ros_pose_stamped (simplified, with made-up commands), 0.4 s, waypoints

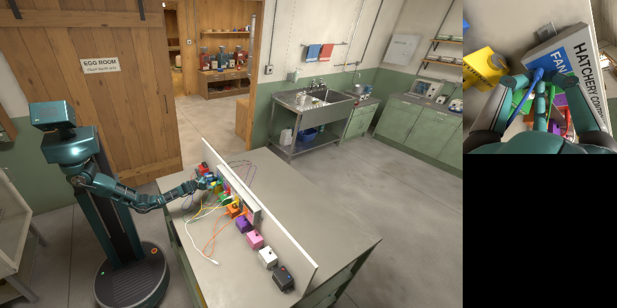R 151 673 1017, -1 98 -22, 87 12 48, 3, tips 0 -11 154, 8 4 152, -8 5 152. Base. Camera 1107 209 1943, -71 42 -56, 49 87 3
pose: {position: {x: 0.1510, y: 0.6726, z: 1.0170}, orientation: {x: -0.389, y: -0.676, z: -0.539, w: 0.318}}
gripper: {position: 0.0032}
thumb: {thumb_x: 0.0000, thumb_y: -0.0113, thumb_z: 0.1541}
index: {index_x: 0.0076, index_y: 0.0044, index_z: 0.1518}
middle: {middle_x: -0.0083, middle_y: 0.0048, middle_z: 0.1522}
base: {forward: 0.0000, left: 0.0000, turn_left: 0.000}

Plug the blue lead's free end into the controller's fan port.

pose: {position: {x: 0.1474, y: 0.6743, z: 1.0191}, orientation: {x: -0.389, y: -0.674, z: -0.542, w: 0.316}}
gripper: {position: 0.0005}
thumb: {thumb_x: 0.0000, thumb_y: -0.0008, thumb_z: 0.1529}
index: {index_x: 0.0034, index_y: 0.0013, index_z: 0.1524}
middle: {middle_x: -0.0088, middle_y: 0.0047, middle_z: 0.1530}
